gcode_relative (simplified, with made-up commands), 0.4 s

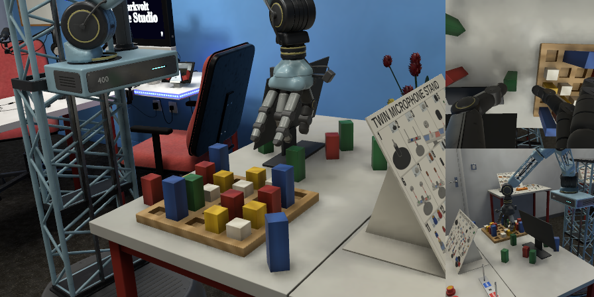R 694 128 943, 0 0 -100, 5 -100 0, 50, tips 0 -38 176, 30 123 159, 0 35 178, -30 124 157. Camera 1394 -863 1302, -66 68 -31, 73 67 -7

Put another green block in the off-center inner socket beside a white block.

G91 G1 X-17.9 Y20.4 Z-23.1 A-0.3 B0.1 C-0.3 S50.0
